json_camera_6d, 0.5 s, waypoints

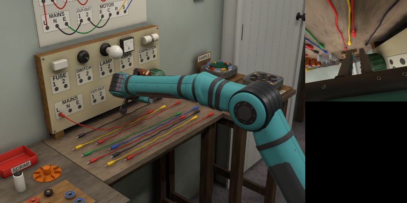R -22 -3 1594, 43 26 87, -86 -19 48, 17. Base. Camera 723, -3 -91 -41
{"arm": {"position": [-0.022, -0.003, 1.594], "rotation": [-0.287, 0.948, -0.139, -0.858, -0.190, 0.478], "gripper": 0.017}, "base": [0.000, 0.000, 0.000]}

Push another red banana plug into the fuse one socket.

{"arm": {"position": [-0.017, 0.034, 1.624], "rotation": [-0.350, 0.932, -0.091, -0.782, -0.238, 0.576], "gripper": 0.017}, "base": [0.000, 0.000, 0.000]}
